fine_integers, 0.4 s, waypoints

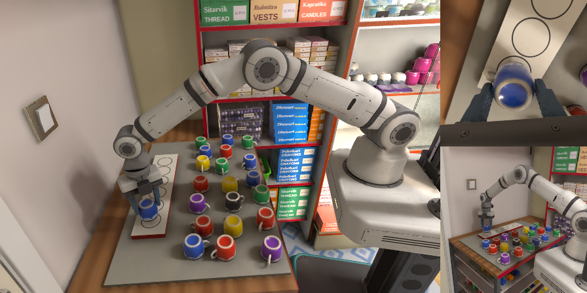R 716 209 894, 0 0 -100, -71 -70 0, 55. Base. Camera 366 706 1441, 20 -83 -53, -98 -21 -4
71609,20908,89433,28972,-12096,-31,5494,0,0,0

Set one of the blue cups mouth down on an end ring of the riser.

71628,20719,87079,28973,-12089,-31,4365,-11,0,1
